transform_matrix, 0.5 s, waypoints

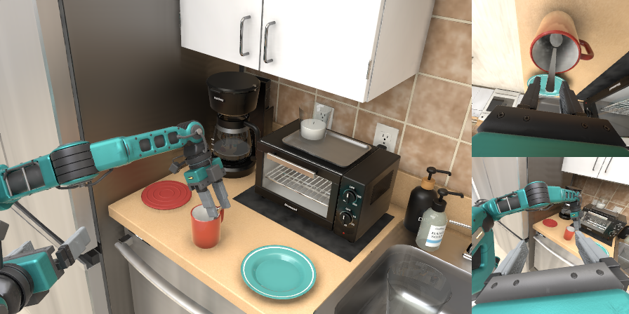R 326 -106 319, 17 95 -25, 94 -8 33, 94. L 612 248 129, 35 -31 -88, 67 75 0, 39. Camera 583 -716 838, 6 86 -50, 100 -6 3
right matrix: -0.301 0.939 0.165 0.326 0.288 -0.076 0.955 -0.106 0.909 0.335 -0.248 0.319; gripper: 0.094
left matrix: -0.657 0.666 0.353 0.612 0.588 0.746 -0.313 0.248 -0.472 0.001 -0.882 0.129; gripper: 0.039

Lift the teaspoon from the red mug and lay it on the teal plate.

right matrix: -0.301 0.939 0.166 0.326 0.288 -0.076 0.955 -0.106 0.909 0.335 -0.248 0.319
left matrix: -0.654 0.668 0.355 0.613 0.590 0.744 -0.314 0.247 -0.474 0.004 -0.881 0.128; gripper: 0.001
